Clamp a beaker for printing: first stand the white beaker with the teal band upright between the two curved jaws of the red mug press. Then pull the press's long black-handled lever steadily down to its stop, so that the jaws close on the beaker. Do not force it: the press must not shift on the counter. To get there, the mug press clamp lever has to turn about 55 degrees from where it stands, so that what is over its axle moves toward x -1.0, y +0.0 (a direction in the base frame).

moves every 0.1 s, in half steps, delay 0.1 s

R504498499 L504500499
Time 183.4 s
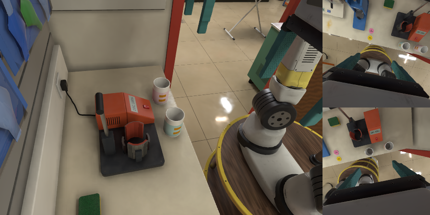C547 R530567402500600500476500597110e610532392 L560559315500600500476500597110e633532289

R503514495500506500500
R500540487500514500500
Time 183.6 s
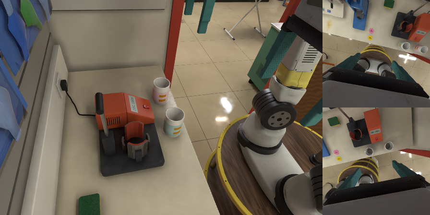C547 R530567402500600500476500597110e610532392 L560559315500600500476500597110e633532289

R498566480500522500500 L502498499
R497588474500530500500
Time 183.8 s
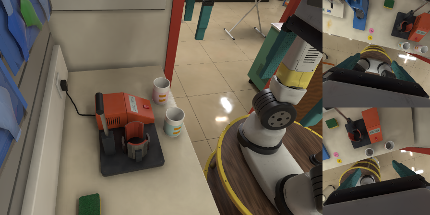C547 R529573400500600500483500599110e612532392 L560559315500600500476500597110e633532289

R497600470501536502500
R497602468501536502500
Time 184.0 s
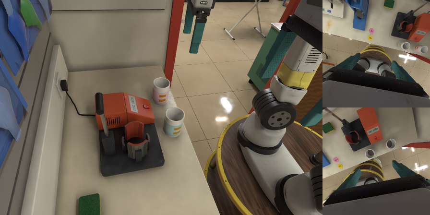C547 R528584397501600500495500600110e614532392 L560559315500600500476500597110e633532289

R497600470500536500500
R496602472498536501500
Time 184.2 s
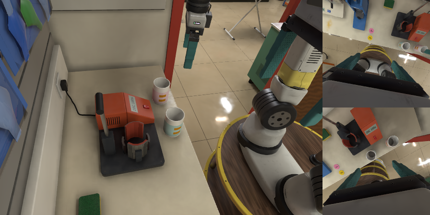C547 R528595394500600500509500600110e616532392 L560559315500600500476500597110e633532289

R497602476499536502500
R498600478501536502500
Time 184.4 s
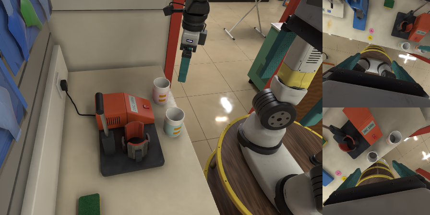C547 R527607391500600500523500597110e615532391 L560559315500600500476500597110e633532289

R498602480500536500500
R499604482500536500500
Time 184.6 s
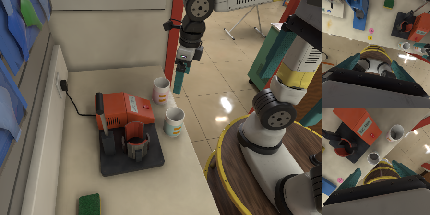C547 R527618389500600500536500593110e613532391 L560559315500600500476500597110e633532289

R499604484501534502500
R500602487499534502500
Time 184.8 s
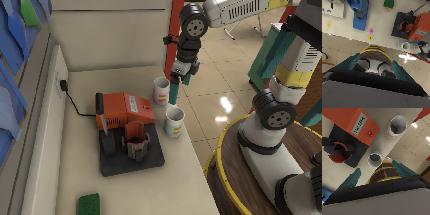C547 R526630387501600500549499587110e610532391 L560559315500600500476500597110e633532289

R502586491499530502500
R503564495501522502500
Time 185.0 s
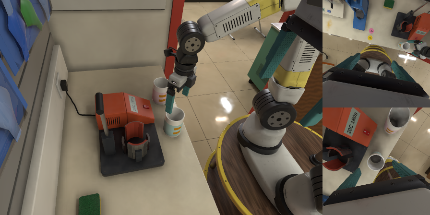C547 R526641385500600500560500580110e605533392 L560559315500600500476500597110e633532289

R501536496500512500500
R501512498
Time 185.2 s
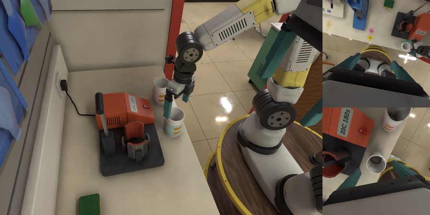C547 R526648385500600500565500576110e602533392 L560559315500600500476500597110e633532289

hold
hold
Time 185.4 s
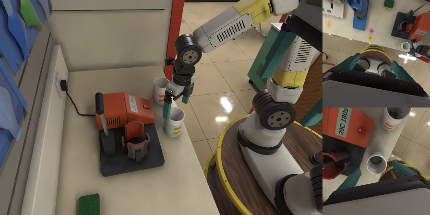C547 R526648385500600500566500575110e600533392 L560559315500600500476500597110e633532289

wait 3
R504498501
hold
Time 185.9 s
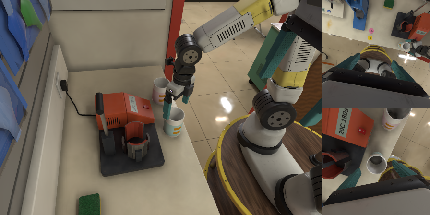C547 R526648385500600500566500575110e600533392 L560559315500600500476500597110e633532289

R502498499
R502498499
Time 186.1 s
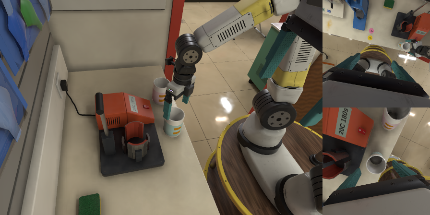C547 R526648385500600500566500575110e601533392 L560559315500600500476500597110e633532289

hold
R502504499501500502495
R502526499
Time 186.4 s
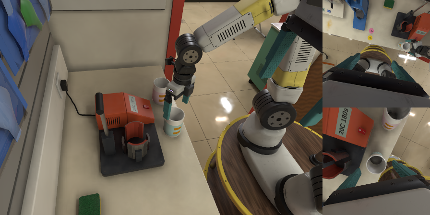C547 R526648385500600500566500575110e601533392 L560559315500600500476500597110e633532289

R504550501500500500494
R502564501
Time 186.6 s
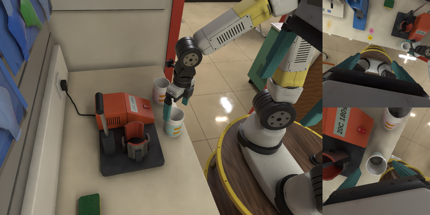C547 R526652385500600500566500575107e599534392 L560559315500600500476500597110e633532289

R502566499
R502552499
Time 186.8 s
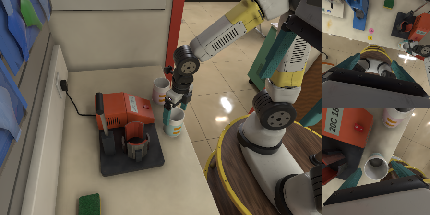C547 R526660385500600500566500575104e594535393 L560559315500600500476500597110e633532289

R502532501
R502514499
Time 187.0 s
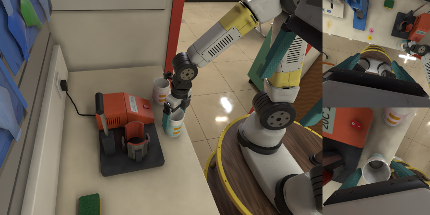C547 R526665385500600500566500575104e590536393 L560559315500600500476500597110e633532289

hold
hold
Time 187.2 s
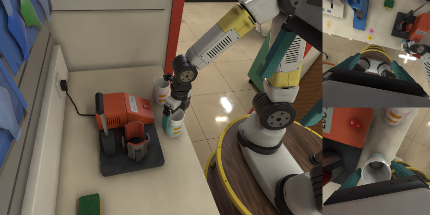C547 R526666385500600500566500575104e589536393 L560559315500600500476500597110e633532289

R502498501501500502471
hold
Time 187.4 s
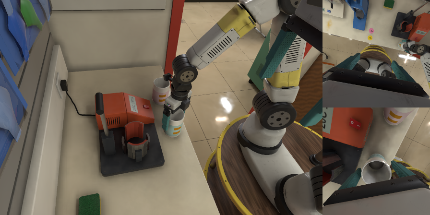C547 R526666385500600500566500575104e589536393 L560559315500600500476500597110e633532289

R502498499500500500500
hold
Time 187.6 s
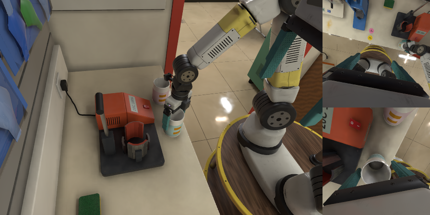C547 R526666385499600500566500575104e589536393 L560559315500600500476500597110e633532289

hold
hold
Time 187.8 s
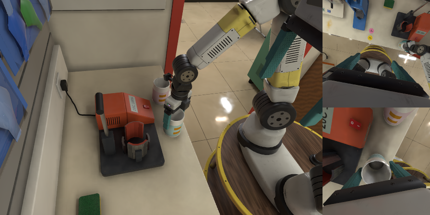C547 R526666385500600500566500575081e589536393 L560559315500600500476500597110e633532289

hold
hold
R502492499500500500495
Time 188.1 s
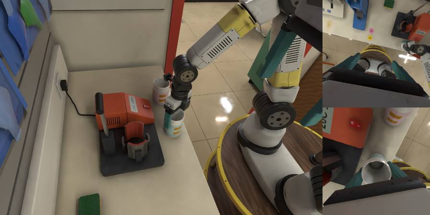C547 R526666385500600500566500575080e589536393 L560559315500600500476500597110e633532289

R501470498
R496442495500504500500
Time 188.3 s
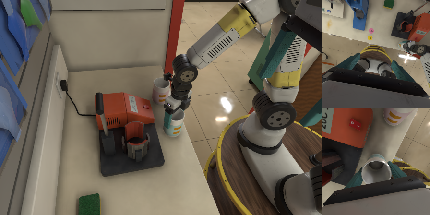C547 R526665385500600500566500575080e589536393 L560559315500600500476500597110e633532289

R484418488501514502500
R473404479500522500500
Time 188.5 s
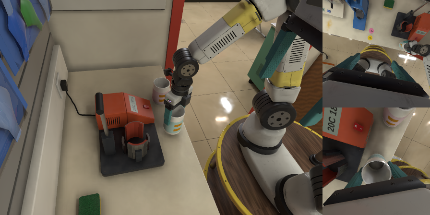C547 R525658384500600500568500573080e593535393 L560559315500600500476500597110e633532289

R467400472500526500500
R459406468500526500500
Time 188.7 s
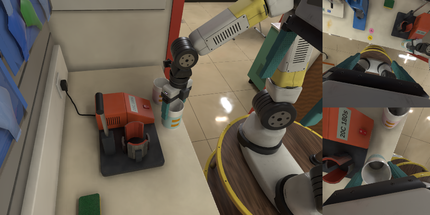C547 R522647382500600500574500567080e596534392 L560559315500600500476500597110e633532289

R448422459500526500500
R435440450499528502500
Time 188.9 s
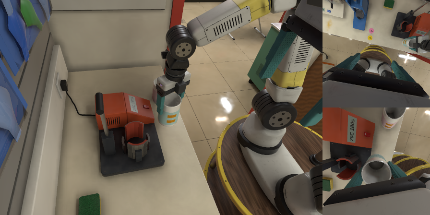C547 R517637378500600500581500559080e597534391 L560559315500600500476500597110e633532289

R428460446499530502500
R425476443500532500500
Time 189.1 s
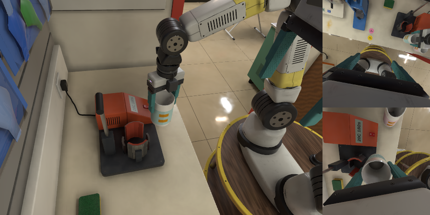C547 R509632372500600500587500550080e593535390 L560559315500600500476500597110e633532289

R422488439500534500500
R425496443501530502500
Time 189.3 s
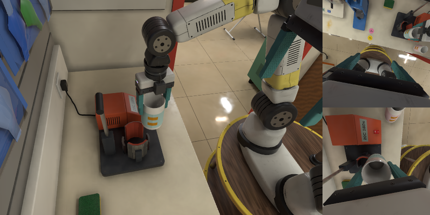C547 R500630366501600500592499538080e584537388 L560559315500600500476500597110e633532289

R443500456499522502500
R464500469499514502500
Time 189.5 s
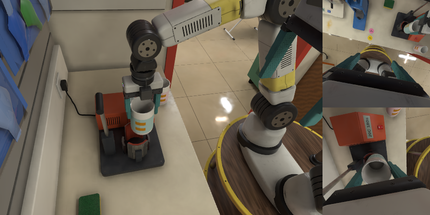C547 R492630360500600501596499528080e576540385 L560559315500600500476500597110e633532289

R483498486
R497498497
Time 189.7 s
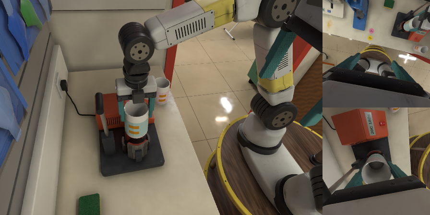C547 R489630357500600500597500524080e571542383 L560559315500600500476500597110e633532289

hold
hold
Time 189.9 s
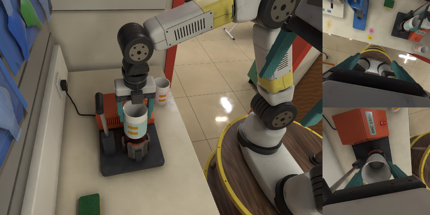C547 R489630357500600500597500524080e571542383 L560559315500600500476500597110e633532289

R502522499e485508504
R499546498
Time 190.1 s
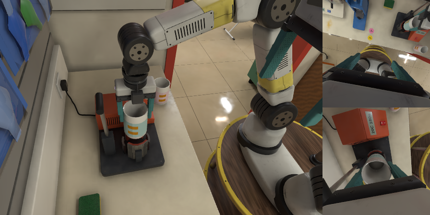C547 R488631357499600500597501524080e571542383 L560559315500600500476500597110e633532289

R500562500
R502566501
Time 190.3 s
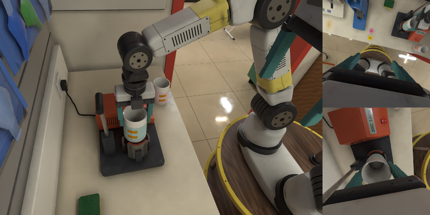C547 R488637357500600500597500524080e569543384 L560559315500600500476500597110e633532289

R504568501
R504566499
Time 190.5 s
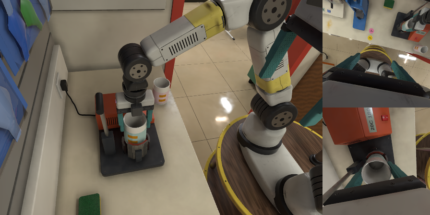C547 R488645357500600500597500524080e567544383 L560559315500600500476500597110e633532289

R502558499
R502546499
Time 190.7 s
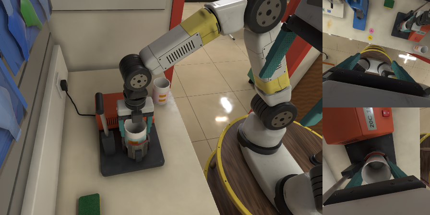C547 R488653357500600500597500524080e564545383 L560559315500600500476500597110e633532289

R504532499
R504522499500500500516
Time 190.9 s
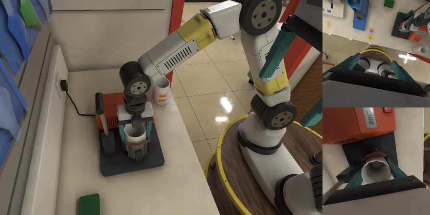C547 R488658357500600500597500524080e562547383 L560559315500600500476500597110e633532289

R502510499
hold
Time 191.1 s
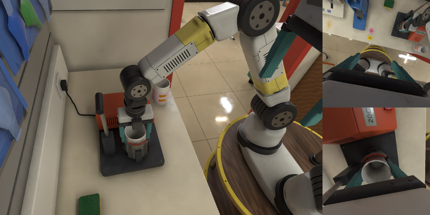C547 R488660357500600500597500524080e561548382 L560559315500600500476500597110e633532289

hold
hold
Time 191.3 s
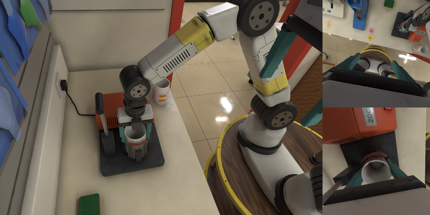C547 R488660357500600500597500524081e561548382 L560559315500600500476500597110e633532289

R502500501
hold
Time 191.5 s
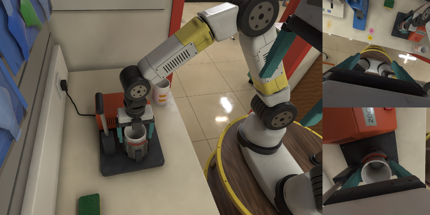C547 R488660357500600500597500524096e561548382 L560559315500600500476500597110e633532289

hold
hold
R502472499
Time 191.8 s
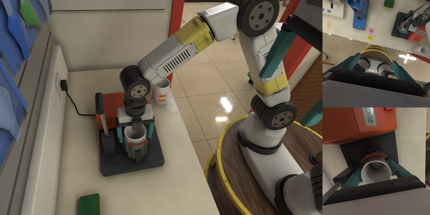C547 R488660357500600500597500524096e561548382 L560559315500600500476500597110e633532289

R502444499500500500497
R499420498499500504500
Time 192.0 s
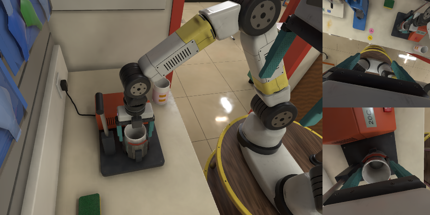C547 R488656357500600500597500524096e562547382 L560559315500600500476500597110e633532289

R494406500496502509500
R488400503495502520492
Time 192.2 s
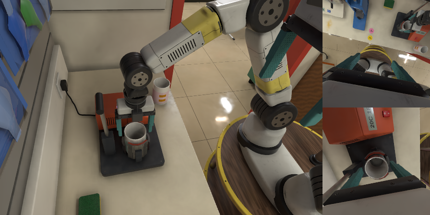C547 R488647357497600499597503524093e565545383 L560559315500600500476500597110e633532289

R483400505494500529487
R481402506491500534500
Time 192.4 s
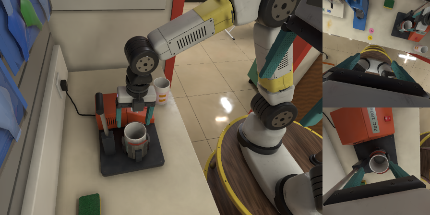C547 R486636357488599497597512523080e572541384 L560559315500600500476500597110e633532289

R478402504491500534493
R474408503491500534500
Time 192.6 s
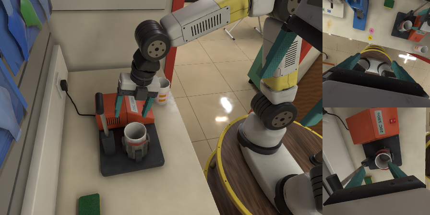C547 R484625358476597494594525523073e580538386 L560559315500600500476500597110e633532289

R465416502491500534491
R449426498493500533500
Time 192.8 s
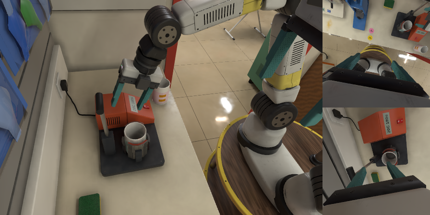C547 R480616358464593491590538522064e587536387 L560559315500600500476500597110e633532289

R436436496494500529496
R440456495494500523500
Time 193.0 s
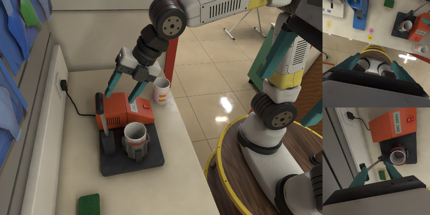C547 R474608358453587489585549521060e590535388 L560559315500600500476500597110e633532289

R453476495496500516500
R474490497498500509500
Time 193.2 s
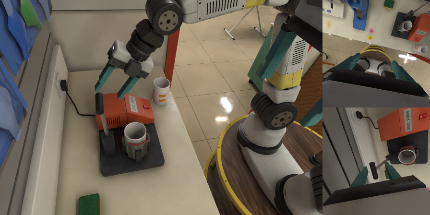C547 R467604357447584487581555520060e589535388 L560559315500600500476500597110e633532289

hold
hold
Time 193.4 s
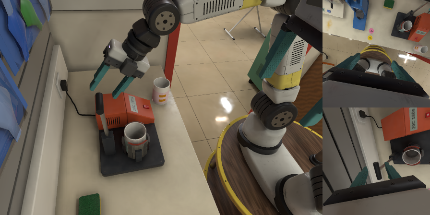C547 R465603357445582487580557519060e588536388 L560559315500600500476500597110e633532289

R504498499
hold
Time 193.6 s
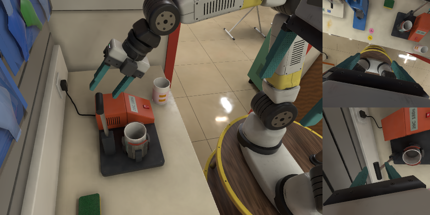C547 R465603357445582487580557519060e588536388 L560559315500600500476500597110e633532289

hold
R493514496498500501495
R481530493499498502490
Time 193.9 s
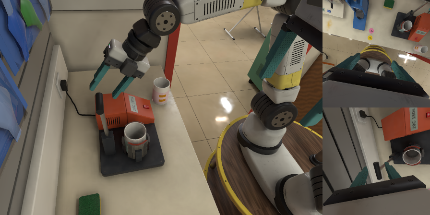C547 R465604357444582487580557519060e588536388 L560559315500600500476500597110e633532289

R477538492
R479536492500500500485
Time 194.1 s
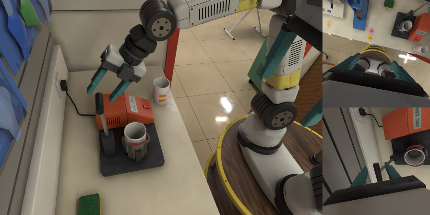C547 R462608356444582486579558520056e585536387 L560559315500600500476500597110e633532289

R483528492500500500500
R488522495
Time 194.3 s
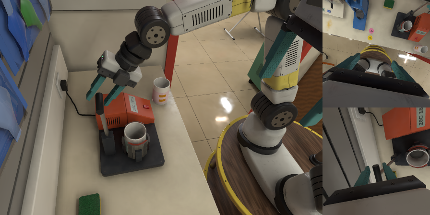C547 R459612355444582486580557520045e582537387 L560559315500600500476500597110e633532289

R496510499
hold
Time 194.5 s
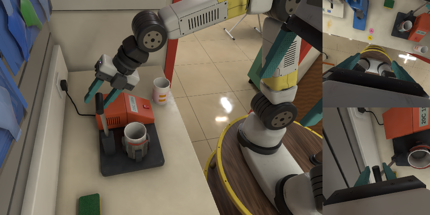C547 R458614355444582486579558520045e580538386 L560559315500600500476500597110e633532289

R502498501
R502498499500500500473
hold
